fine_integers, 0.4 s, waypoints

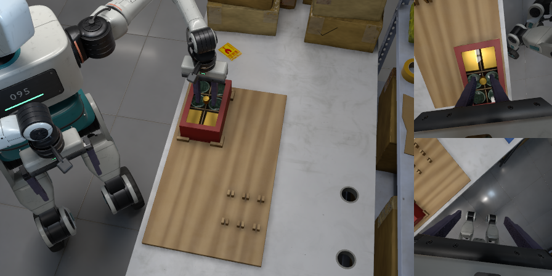R 373 17 261, 0 0 -100, 0 -100 0, 128. L 212 485 99, 0 0 -100, -69 -73 0, 39. Base. Camera 1016 66 1272, -48 25 -84, 50 87 -3
37272,1704,26087,-31397,16,-14,12800,21206,48496,9924,29175,-11637,18,3944,0,0,0

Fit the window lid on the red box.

37270,1698,26102,-31396,16,-17,12800,22152,46952,15918,29182,-11632,22,3945,19,4,4
